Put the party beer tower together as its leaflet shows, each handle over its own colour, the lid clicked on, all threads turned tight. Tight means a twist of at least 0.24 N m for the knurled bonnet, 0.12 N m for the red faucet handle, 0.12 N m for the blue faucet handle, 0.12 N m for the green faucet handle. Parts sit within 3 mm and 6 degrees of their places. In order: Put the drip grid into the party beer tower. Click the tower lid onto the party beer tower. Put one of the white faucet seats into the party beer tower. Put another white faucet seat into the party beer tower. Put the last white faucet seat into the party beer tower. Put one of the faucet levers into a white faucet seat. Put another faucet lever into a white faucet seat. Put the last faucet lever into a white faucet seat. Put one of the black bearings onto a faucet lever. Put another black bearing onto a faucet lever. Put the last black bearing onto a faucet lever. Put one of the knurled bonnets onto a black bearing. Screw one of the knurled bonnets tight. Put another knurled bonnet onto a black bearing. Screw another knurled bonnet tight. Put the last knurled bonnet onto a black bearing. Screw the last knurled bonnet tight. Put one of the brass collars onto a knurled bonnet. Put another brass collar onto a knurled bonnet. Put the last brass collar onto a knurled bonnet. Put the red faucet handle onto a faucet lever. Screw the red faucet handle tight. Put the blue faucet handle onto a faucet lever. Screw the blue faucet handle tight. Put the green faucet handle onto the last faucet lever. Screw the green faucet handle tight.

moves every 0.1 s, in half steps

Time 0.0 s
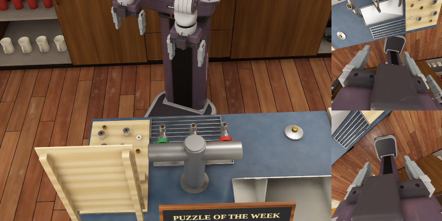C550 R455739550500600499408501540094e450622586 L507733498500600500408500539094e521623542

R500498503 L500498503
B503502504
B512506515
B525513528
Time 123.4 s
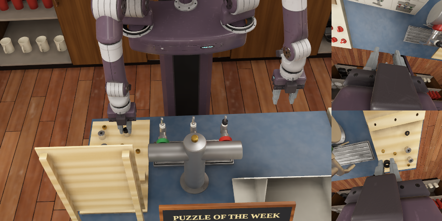C550 R450785465499600499400499500019e454661485 L588757468500600500400500501044e574640501

R560416496
R568420496
R573424496
R578432495
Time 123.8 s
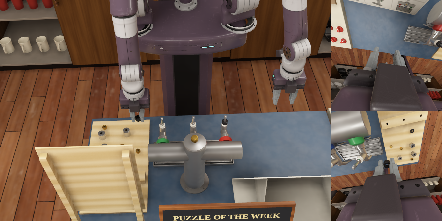C550 R465768464499600499400499500019e464647494 L588757468500600500400500501044e574640501

R583440493
R589452494
R596466493502500499500
R601480493
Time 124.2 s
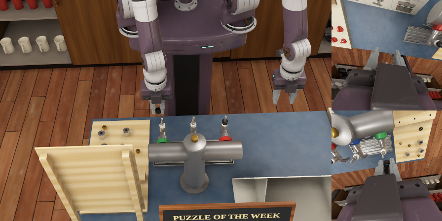C550 R484757462499600499400499500019e474642500 L588757468500600500400500501044e574640501

R601494493
R598504492
R589512494
R569514497
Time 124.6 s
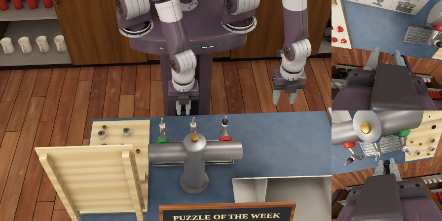C550 R505758460499600500400499500019e486646498 L588757468500600500400500501044e574640501

R544512498
R521508501
R507504502
hold
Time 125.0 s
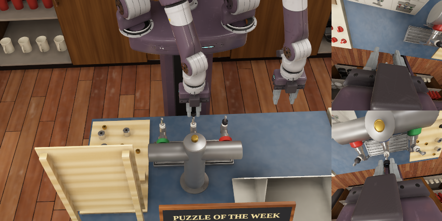C550 R512760460500600500400500500019e489648497 L588757468500600500400500501044e574640501

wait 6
R497498502
hold
R497498502
hold
hold
R497500502
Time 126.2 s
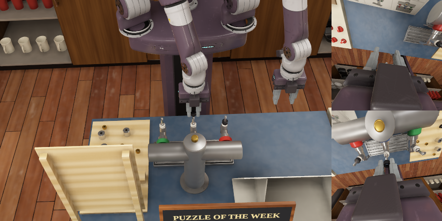C550 R512760460500600500400500500019e489648497 L588757468500600500400500501044e574640501

R498504501
R498508501
R500510503
R498510504
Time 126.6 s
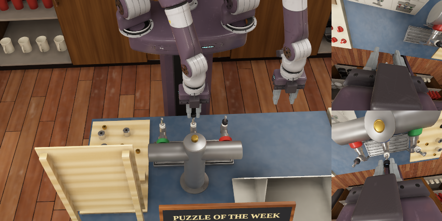C550 R512761460500600500400500500019e490649496 L588757468500600500400500501044e574640501

R497510502
R497510502
R498508501
R498508501
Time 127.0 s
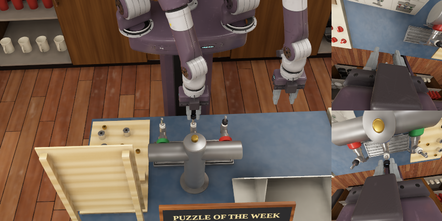C550 R512764460500600500400500500019e491651495 L588757468500600500400500501044e574640501

R497508502
R498510504
R500510503
R498508501
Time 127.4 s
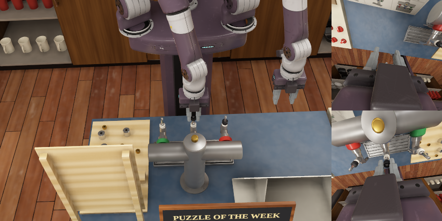C550 R512766460500600500400500500019e491652494 L588757468500600500400500501044e574640501

R497508502
R497508502
R498510501
R498510501
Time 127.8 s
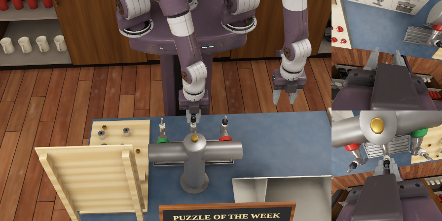C550 R512769460500600500400500500019e492654493 L588757468500600500400500501044e574640501

R498508501
R497508502
R498510504
R500510503
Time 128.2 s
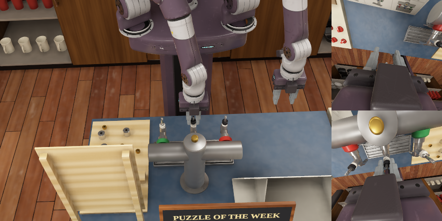C550 R512771460500600500400500500019e492655492 L588757468500600500400500501044e574640501

R498508501
R498508501
R497510502
R497506502
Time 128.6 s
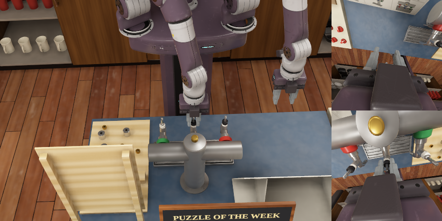C550 R512773460500600500400500500019e493657492 L588757468500600500400500501044e574640501

R497498502
hold
hold
hold
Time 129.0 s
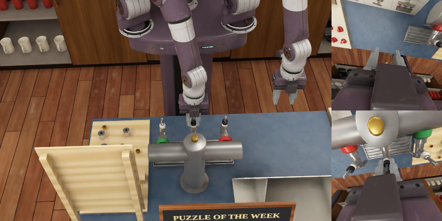C550 R512773460500600500400500500019e493657492 L588757468500600500400500501044e574640501

hold
hold
R498498501500500500514
hold
hold
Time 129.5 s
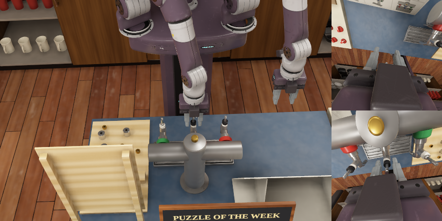C550 R512773460500600500400500500033e493657492 L588757468500600500400500501044e574640501

hold
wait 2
R498478504
R496454501
R481434495
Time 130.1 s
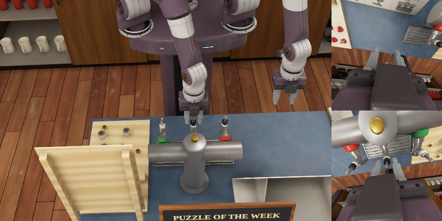C550 R512768460500600500400500500033e491653494 L588757468500600500400500501044e574640501

R459430489
R431452480
R409480472
R399498467
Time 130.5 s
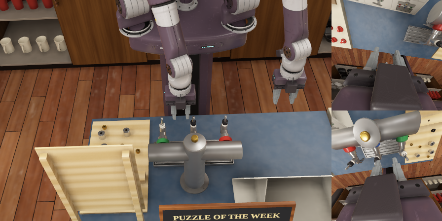C550 R498758455501600500400501500033e481646495 L588757468500600500400500501044e574640501

R398508470
R398520480
R401532486
R404544494
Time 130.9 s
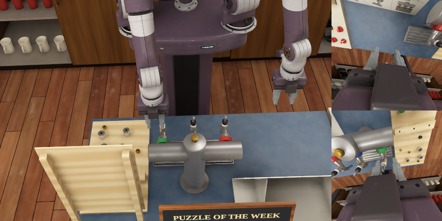C550 R477762450501600500400501500033e470649490 L588757468500600500400500501044e574640501

R406552500
R411560506
R416566509
R420570511498502501500
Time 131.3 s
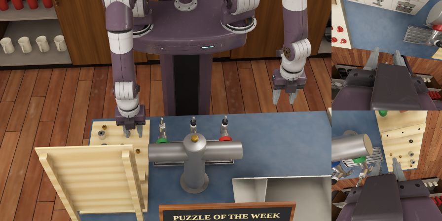C550 R457775450501600500400501500033e459657484 L588757468500600500400500501044e574640501

R423572515
R424572516498500501500
R422572517
R423572515
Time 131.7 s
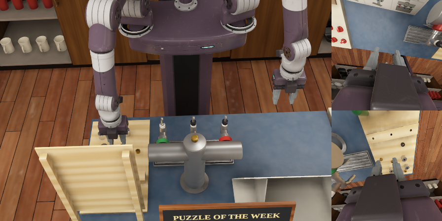C550 R441791453501600500400501501033e447669479 L588757468500600500400500501044e574640501

R425574515
R433580514
R441586513
R455590510
